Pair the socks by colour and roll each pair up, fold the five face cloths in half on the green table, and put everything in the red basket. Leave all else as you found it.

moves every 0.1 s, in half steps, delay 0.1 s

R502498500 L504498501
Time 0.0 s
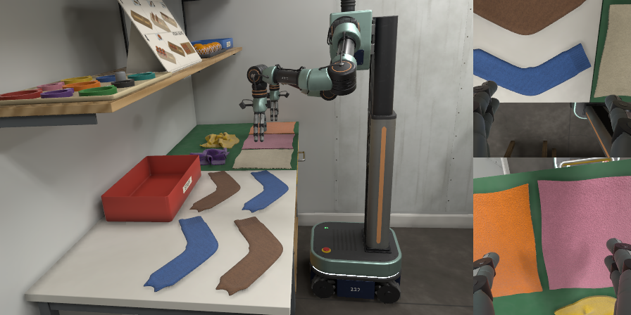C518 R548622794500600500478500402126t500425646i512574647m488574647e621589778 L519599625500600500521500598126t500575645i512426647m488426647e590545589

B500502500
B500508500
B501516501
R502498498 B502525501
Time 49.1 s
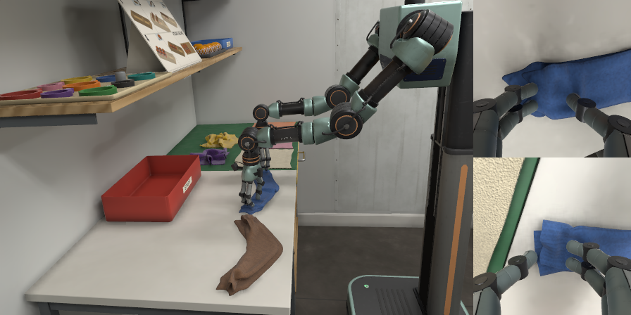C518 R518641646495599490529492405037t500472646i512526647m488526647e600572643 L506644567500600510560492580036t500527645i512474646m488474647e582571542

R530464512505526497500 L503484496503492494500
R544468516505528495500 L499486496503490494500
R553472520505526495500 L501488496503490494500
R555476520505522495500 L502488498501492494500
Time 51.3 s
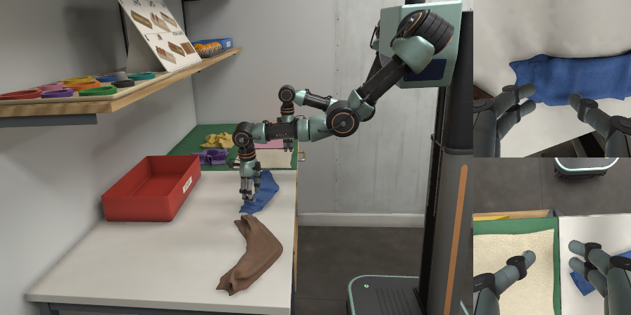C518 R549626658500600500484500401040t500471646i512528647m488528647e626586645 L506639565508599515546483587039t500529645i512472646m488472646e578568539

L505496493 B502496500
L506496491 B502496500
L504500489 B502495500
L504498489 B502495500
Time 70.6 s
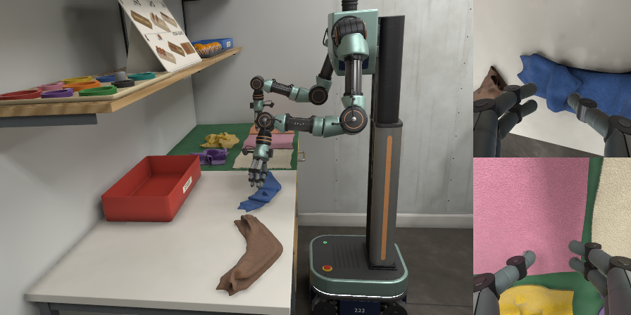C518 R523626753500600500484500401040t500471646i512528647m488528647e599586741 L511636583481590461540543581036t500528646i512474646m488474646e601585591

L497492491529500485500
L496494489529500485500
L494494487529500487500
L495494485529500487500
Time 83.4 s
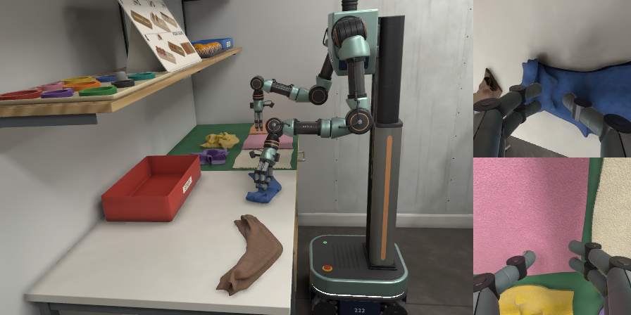C518 R523626753500600500484500401040t500471646i512528647m488528647e599586741 L516643592473585454541553574025t500522646i512480646m488480646e610589605

L514500523527500485500
L514498523529500485500
L512498523529500485500
L513494521529500485500
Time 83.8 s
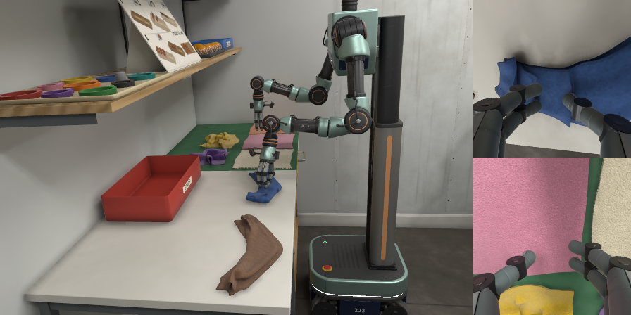C518 R523626753500600500484500401040t500471646i512528647m488528647e599586741 L519643597484595472546533582025t500521646i512480646m488480646e607587598

L513488519527500485500
L510486514521500487500
L506486509514500492500
L503490505509500495500
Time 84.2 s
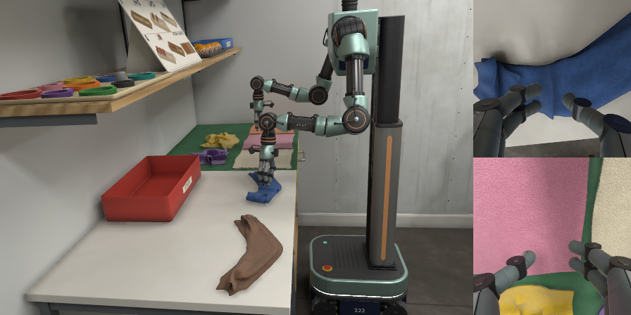C518 R523626753500600500484500401040t500471646i512528647m488528647e599586741 L521642601493599488548514586025t500521646i512480646m488480646e603585591

hold
L502498500500500500500
hold
hold
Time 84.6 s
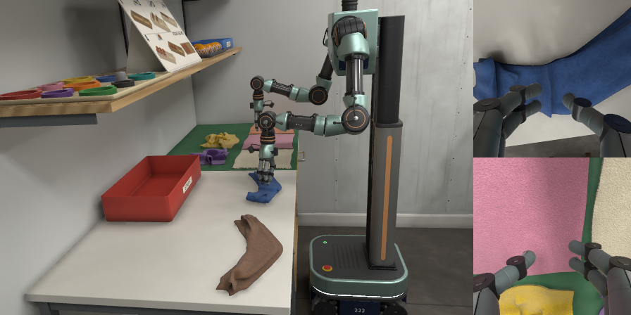C518 R523626753500600500484500401040t500471646i512528647m488528647e599586741 L521641601494599491549511587025t500521646i512480646m488480646e602584589

L499492492504500499500t500504500i500495500m500496500
L495484483507498497500t500505500
L489478472511496494500t500504500m500496500
L486476463514496492500
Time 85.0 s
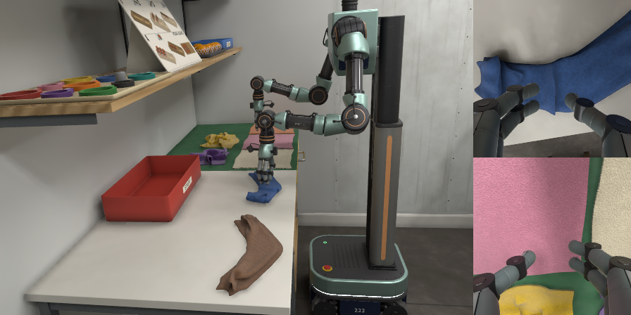C518 R523626753500600500484500401040t500471646i512528647m488528647e599586741 L520639599496600494548507587032t500525646i512476646m488477646e601582585

L483482456516496491500
L481488456518498491500
L479492456518498491500
L479496456516500493500
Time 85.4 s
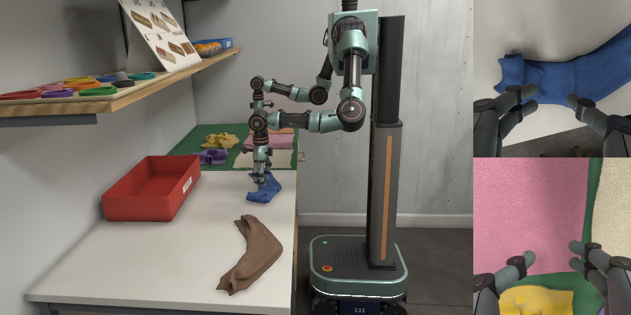C518 R523626753500600500484500401040t500471646i512528647m488528647e599586741 L517636590503600506546494589034t500526646i512475646m488475646e594575574

L478498453518500491500
L477500455518500491500
L479510460516500493500
L484524467513500494500
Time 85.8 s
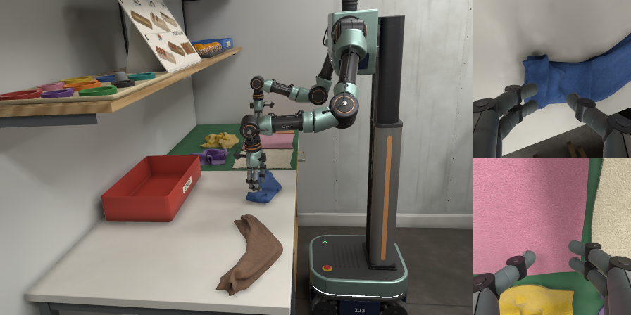C518 R523626753500600500484500401040t500471646i512528647m488528647e599586741 L511636581510598519545479587034t500526646i512475646m488475646e586570570

L492532478511500494500
L496534487509500495500
L501532496
L504524503
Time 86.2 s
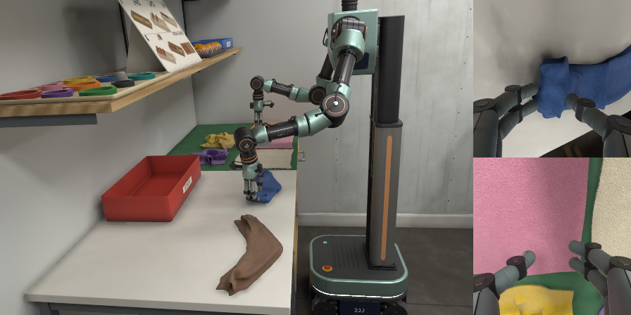C518 R523626753500600500484500401040t500471646i512528647m488528647e599586741 L509643577514596526544471585034t500526646i512475646m488475646e579570573

L503514505500500500500
L503508505
hold
hold
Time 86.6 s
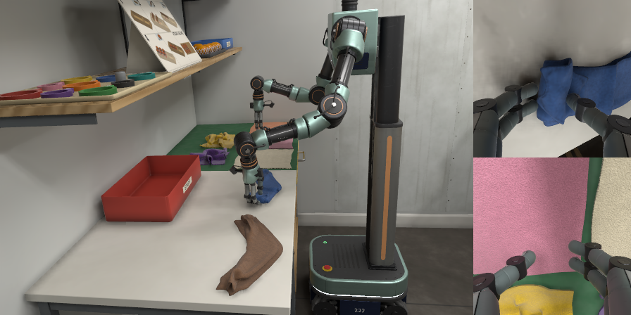C518 R523626753500600500484500401040t500471646i512528647m488528647e599586741 L510647577514595527544470585034t500526646i512475646m488475646e577571575

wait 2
L504498503t500495500i500504500m500505500
L505496505
L505496507t500495500i500504500
L505496507t500495500i500504500m500505500
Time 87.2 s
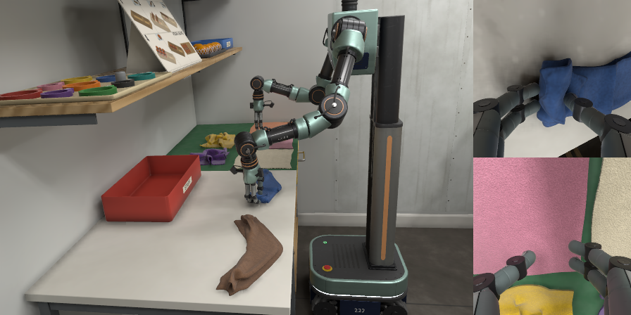C518 R523626753500600500484500401040t500471646i512528647m488528647e599586741 L510647578514595527544470585026t500522646i512478646m488479646e578571575

L505496507t500495500i500504500m500505500
L505494507t500495500i500504500
Lt500495500i500504500m500505500
L503496505t500495500i500504500m500505500
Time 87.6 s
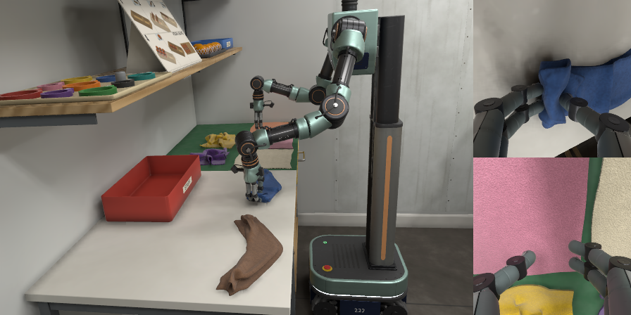C518 R523626753500600500484500401040t500471646i512528647m488528647e599586741 L511646579514595527544470585016t500517646i512482646m488483646e579571575

L505496507t500495500i500504500m500505500
L505496507t500495500i500505500m500505500
L505496507t500494500i500505500m500505500
L505496507t500494500i500505500m500506500
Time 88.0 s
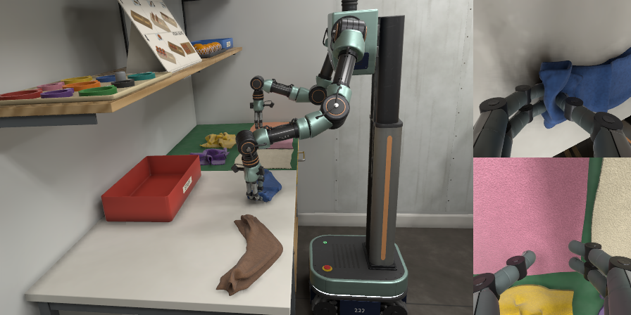C518 R523626753500600500484500401040t500471646i512528647m488528647e599586741 L511646579514595527544470585008t500512646i512486647m488488647e580571575

L505496507t500493499i500505500m500506499
L505496505t500497499i500506500m500508499
Li500507499m500504498
Li500508499
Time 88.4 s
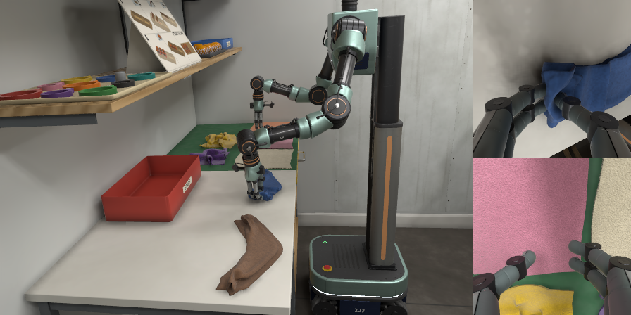C518 R523626753500600500484500401040t500471646i512528647m488528647e599586741 L511646581514595527544470585005t500511647i512489648m488489648e581572575

Li500508499m500503498
Li500508499
Lt500494498i500504498
Lt500490496i500506497m500506498
L502496502t500487495i500508496m500508497
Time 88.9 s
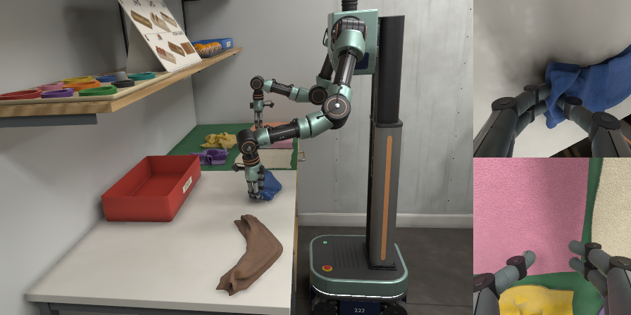C518 R523626753500600500484500401040t500471646i512528647m488528647e599586741 L512646580514595527544470585004t500513648i512493649m488489648e581572575

L502494502498500502500t500486494i500510495m500510496
L502492500493498503500
L502488498487496506500
L502482498482496509500i500510496
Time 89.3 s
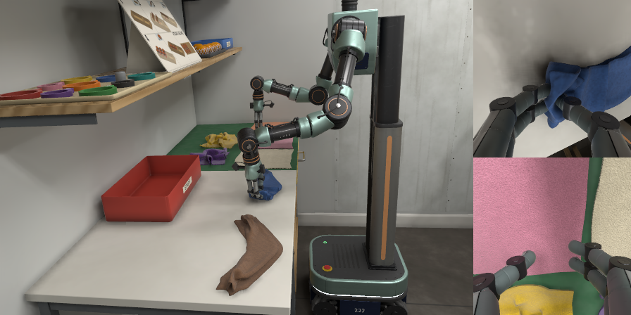C518 R523626753500600500484500401040t500471646i512528647m488528647e599586741 L511645580512596524543473586003t500511647i512492648m488490647e582572574

L502478500477496512500
L504478503474494512500
L504480503473494514500
L503480507473496514500
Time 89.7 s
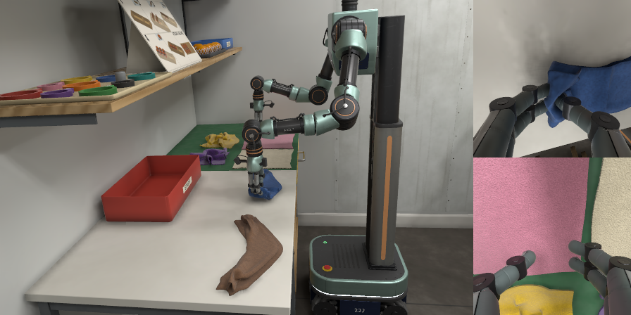C518 R523626753500600500484500401040t500471646i512528647m488528647e599586741 L511642580505599510542489590002t500511647i512492648m488490647e587572572

L505482509473498514500
L508482514472500511500
L509484516472500511500
L509486518471500513500
